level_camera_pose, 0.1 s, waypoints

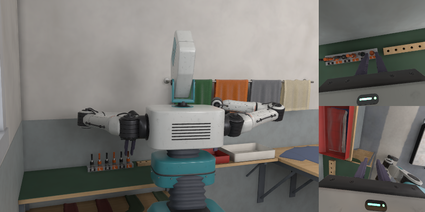R 314 438 1632, -1 99 14, 42 13 -90, 34. L -176 517 1753, -13 93 35, 94 0 35, 25. Base. Camera 609, 0 13 99, 100 -2 0
R578610658499599514542513410034 L456629688487593535594500535025 B500500500

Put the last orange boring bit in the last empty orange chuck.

R579610658498599514542513410042 L457627684486593535594500535034
